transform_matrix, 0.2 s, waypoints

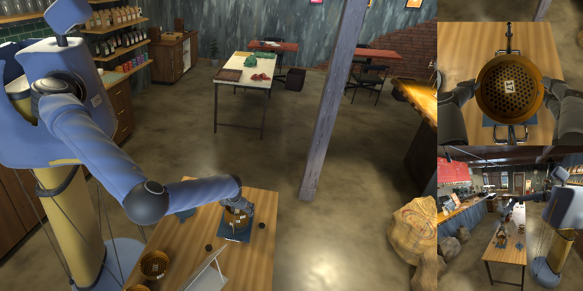R 789 -196 126, 20 49 -85, 92 -38 -1, 122, tips 0 -74 177, 15 71 179, -15 70 179. Base. Camera 585 -1206 1146, 8 84 -53, 100 -8 3
matrix: 0.329 0.924 0.196 0.789 0.785 -0.383 0.486 -0.196 0.524 -0.007 -0.852 0.126; gripper: 0.122; thumb: 0.000 -0.074 0.177; index: 0.015 0.071 0.179; middle: -0.015 0.070 0.179
base: 0.000 0.000 0.000

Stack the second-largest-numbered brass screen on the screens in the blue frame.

matrix: 0.330 0.924 0.195 0.789 0.785 -0.383 0.487 -0.196 0.524 -0.008 -0.851 0.126; gripper: 0.112; thumb: 0.000 -0.071 0.178; index: 0.015 0.069 0.179; middle: -0.015 0.069 0.179
